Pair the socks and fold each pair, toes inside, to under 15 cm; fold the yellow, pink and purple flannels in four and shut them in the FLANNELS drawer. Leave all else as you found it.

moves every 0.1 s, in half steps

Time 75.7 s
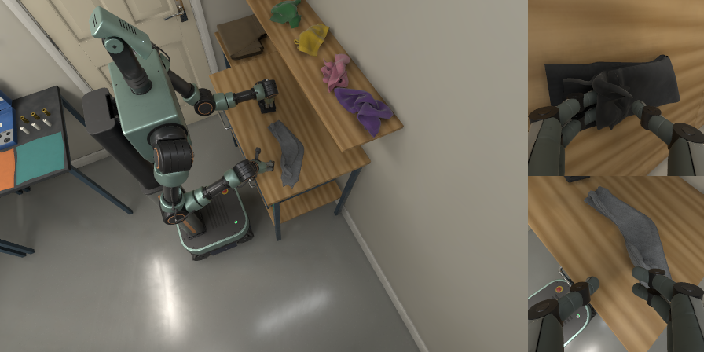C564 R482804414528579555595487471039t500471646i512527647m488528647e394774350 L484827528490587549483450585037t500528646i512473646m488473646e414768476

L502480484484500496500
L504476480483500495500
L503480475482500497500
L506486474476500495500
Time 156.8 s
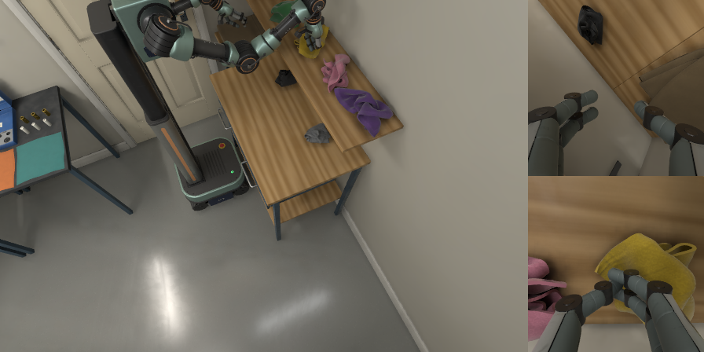C564 R539734516510599513449494586000t500500643i512499645m488499645e468712482 L453771607561579507427553542043t500531646i512470647m488471647e340739587

hold
hold
Rt500499501i500502501m500502501
Rt500497501i500504501m500504501
R499498497t500495502i500505502m500505502
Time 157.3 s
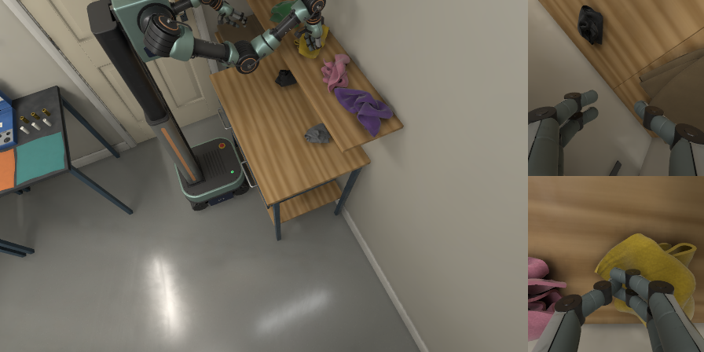C564 R539734516510599513449494586000t500498644i512502646m488501646e468712482 L453771607561579507427553542043t500531646i512470647m488471647e340739587

Ri500504501m500504501
Rt500496501i500503501
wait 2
Rt500497501
Rt500497500
hold
R499498497500502500500t500495501i500504501m500505501
R499498497500504500500t500487502i500513502m500513502
R500496496498504499500t500477502i500525503m500525503
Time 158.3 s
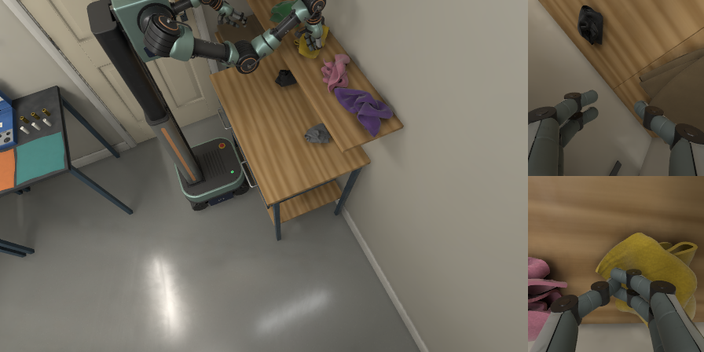C564 R540734516510599512450494587000t500495643i512504646m488504645e468712482 L453771607561579507427553542043t500531646i512470647m488471647e340739587

R498496495498504499500t500475502i500528502m500528502
R498496495498504499500t500480500
R500498496498504499500t500489500
R500498496499506502500t500496500i500503499m500503499
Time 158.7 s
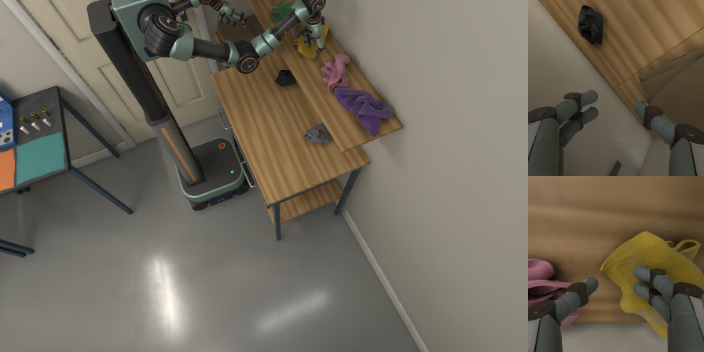C564 R540734515511599510453496588045t500468644i512530648m488530647e468712482 L453771607561579507427553542043t500531646i512470647m488471647e340739587

R500496496499506502500t500500501
R500498494498504499500m500499500
R500500496498502499500i500499500
R497502497497502501500t500501500m500499500
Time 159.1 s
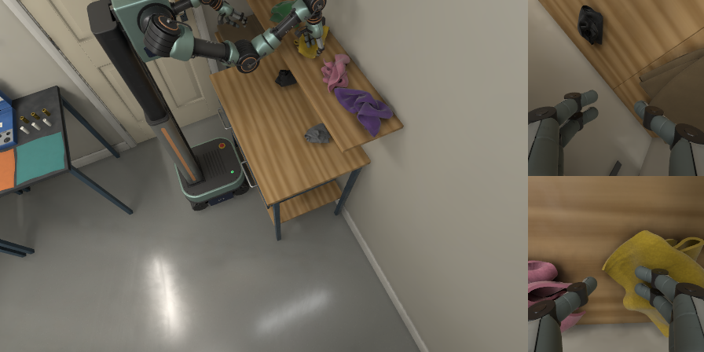C564 R540734514510599509456496590045t500468645i512531647m488531647e468712482 L453771607561579507427553542043t500531646i512470647m488471647e340739587

R497504497499504504500
R499504497499504504500
R500504496499502504500t500501501i500499500m500499500
R499504497497502501500
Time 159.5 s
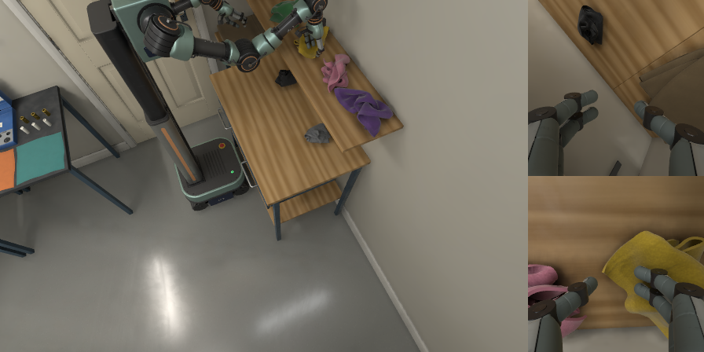C564 R540735514508599507458497591044t500469645i512530647m488530647e469711482 L453771607561579507427553542043t500531646i512470647m488471647e340739587

R499504497497502501500t500501500
R499504497499502504500
R499506497499500504500
R497510497499500504500
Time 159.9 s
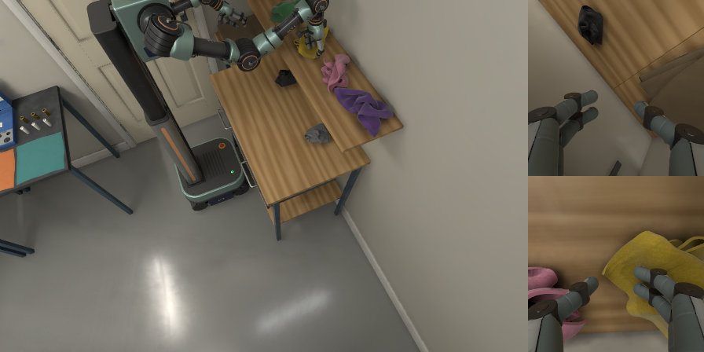C564 R540736513506600506459497591042t500470645i512529647m488529647e469710483 L453771607561579507427554542043t500531646i512470647m488471647e340739587

R497512497499500504500
R497510497499500504500
R498510499499500504500
R498510499499500504500
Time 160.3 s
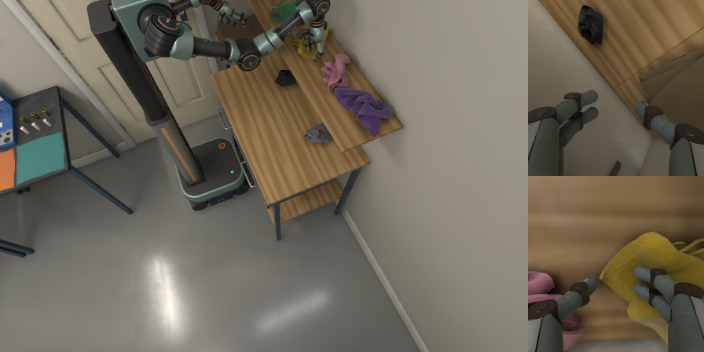C564 R540739513503600505459497591042t500470645i512529647m488529647e469709483 L453771607561579507427553542043t500531646i512470647m488471647e340739587

R496512499499500504500
R496510499499500504500
Ri500500499
hold
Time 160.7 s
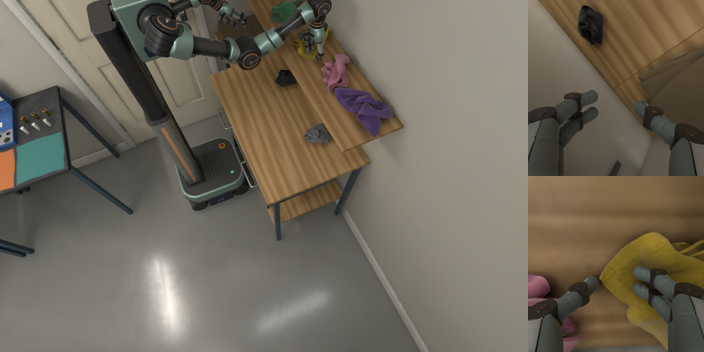C564 R540740514501600504459496591042t500470645i512529646m488528647e470708483 L453771607561579507427554542043t500531646i512470647m488471647e340739587

hold
Ri500500501m500501500
Rt500505500i500497501m500495500
R498504499
R497506501t500505500i500496501m500495500
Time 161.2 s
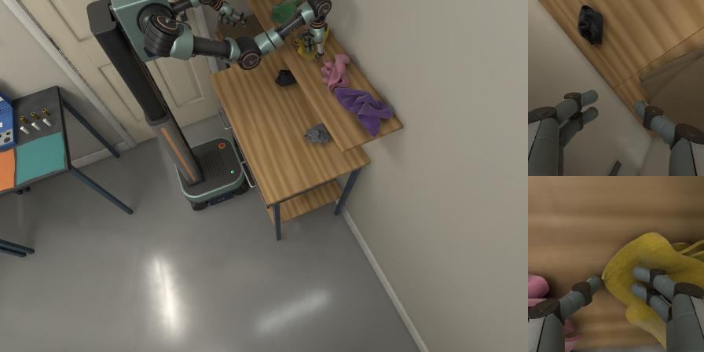C564 R540740514500600504459496591035t500474645i512527646m488525647e470708483 L453771607561579507427554542043t500531646i512470647m488471647e340739587

R496506500t500505500i500496500m500495500
R496506500t500505500i500496500m500495500
R497506501t500505500i500496500m500495500
R497506501t500505500i500496501m500495500
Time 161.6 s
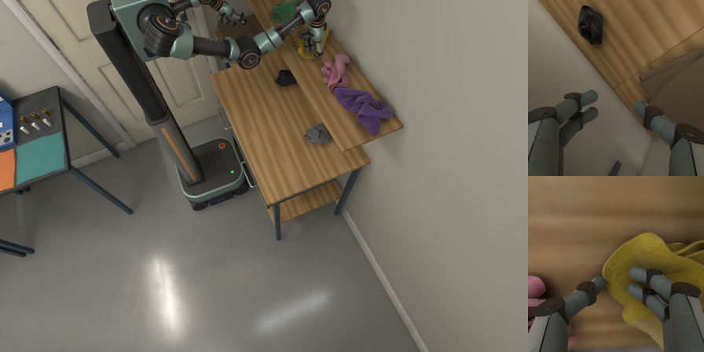C564 R539740515500600504459496591025t500480645i512523646m488520647e470708484 L453771607561579507427554542043t500531646i512470647m488471647e340739587

R496506500t500505500m500495500
R496506500t500505500i500496501m500495500
R497506501t500505500i500496500m500495500
R497506501t500505500i500496500m500495500
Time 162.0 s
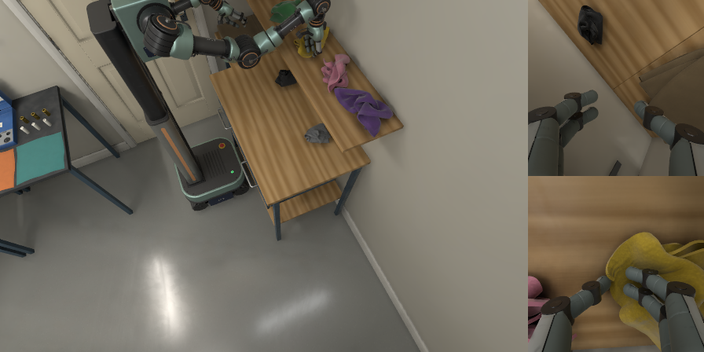C564 R539740516500600504459496591015t500486645i512519646m488516647e470708484 L453771607561579507427554542043t500531646i512470647m488471647e340739587

R496506500t500505500i500496500m500494500
R495506502t500505500i500496501m500494500
Rt500505500m500495500
R496506500t500505500i500496501m500494500
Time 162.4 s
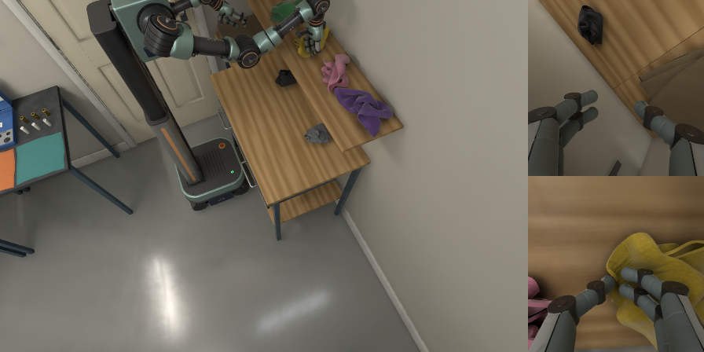C564 R539740517501600504459496591005t500491646i512514646m488511647e469708485 L453771607561579507427554542043t500531646i512470647m488471647e340739587

R495506502t500506500i500496501m500494500
Rt500506499i500495500m500494499
R498506499t500507499i500495500m500494499
Rt500502499i500495500m500494499
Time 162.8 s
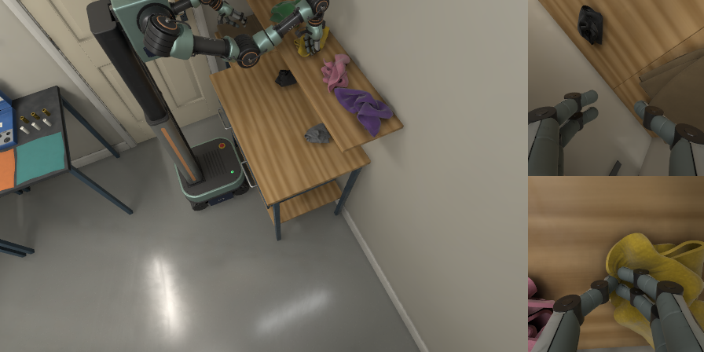C564 R538740517501600504459496591000t500494647i512510647m488506647e469708485 L453771607561579507427554542043t500531646i512470647m488471647e340739587

Rt500502499i500494500m500494500
Rt500505498i500497499m500498499
Rt500515494i500491496m500492496
Rt500523488i500485493m500486492
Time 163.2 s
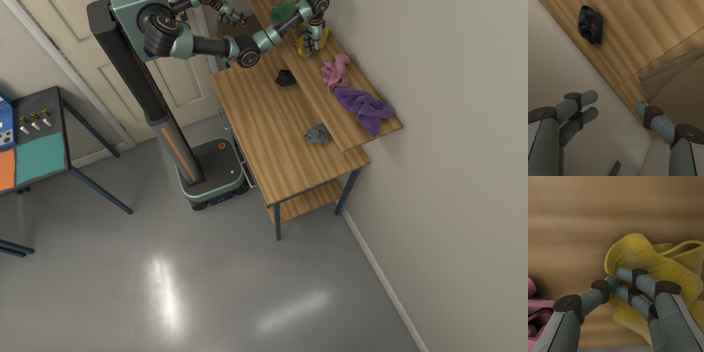C564 R538740517501600504459497591000t500495646i512509647m488503646e469708485 L453771607561579507427554542043t500531646i512470647m488471647e340739587

R498506495t500525485i500482491m500483491
R498498495502500494500
R496490494504500491500
R494484493504500489500
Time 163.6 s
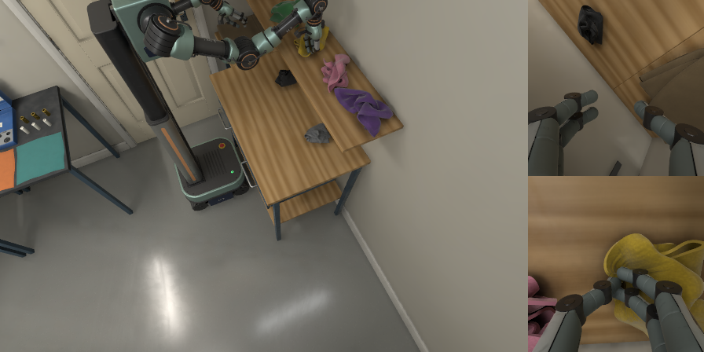C564 R538739517504600506459497591000t500498645i512509647m488499644e468710485 L453771607561579507427553542043t500531646i512470647m488471647e340739587

R493482495504500489500m500489494
R493480495504500489500
R493480495504500489500t500521487
R495480496504500491500
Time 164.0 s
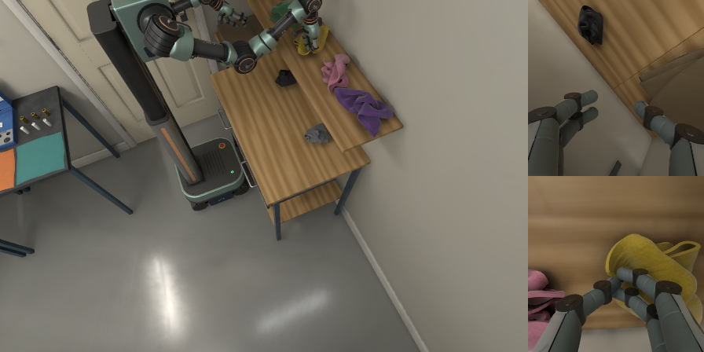C564 R538735516513599509459497591000t500498645i512509647m488499644e465714484 L453771607561579507427554542043t500531646i512470647m488471647e340739587

R495482496504500491500
R495480496504500491500
R495482496504500491500
hold
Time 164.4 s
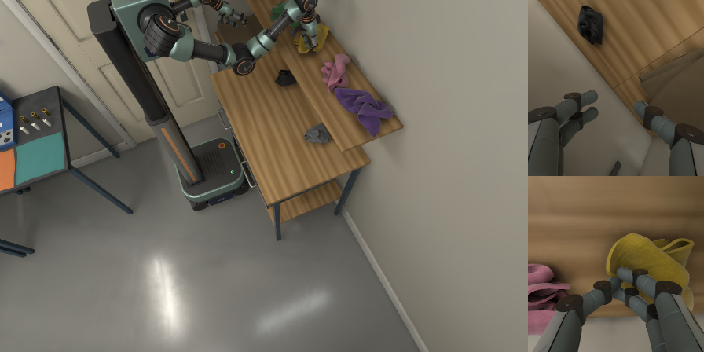C564 R537732516519598511458497591000t500498645i512509647m488499644e463716484 L453771607561579507427553542043t500531646i512470647m488471647e340739587

hold
hold
R496484499507506492500
R492470499515510484500
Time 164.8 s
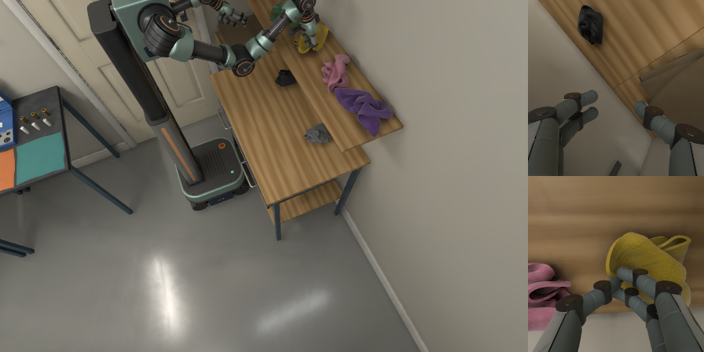C564 R537730516523596514461496592000t500498645i512509647m488499644e463717483 L453771607561579507427553542043t500531646i512470647m488471647e340739587

R490464498518512481500
R490462498518512481500
R490462498518512481500
R492466499518512481500
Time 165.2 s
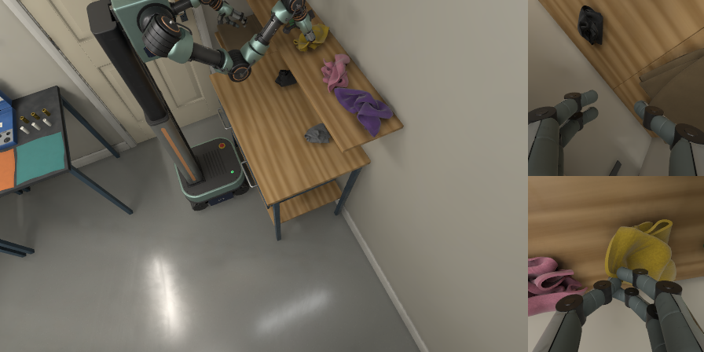C564 R536722516538590524468488594000t500498645i512509647m488499644e459722481 L453771607561579507427553542043t500531646i512470647m488471647e340739587

R492466499518512481500
R492464499517512483500
R489462500521512489500
R487460499527512496500
